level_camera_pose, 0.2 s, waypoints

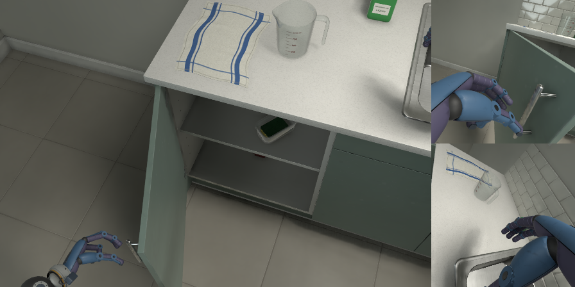R 501 816 734, 0 100 0, -41 0 91, 116, tips 15 -27 139, 23 111 142, 6 111 142, -11 111 137. L -353 1196 410, 80 58 18, 22 0 -98, 36, tips 15 -16 144, 24 -67 142, 6 -67 142, -9 -31 71. Camera 1449, -5 84 54, 100 6 0
R625704433500600500459500591116t500500500i500500500m500500500r500500500 L412799353580558518522500402036t500500500i500500500m500500500r500500500

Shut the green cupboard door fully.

L419801354580557518522500402026t500495500i500505500m500505500
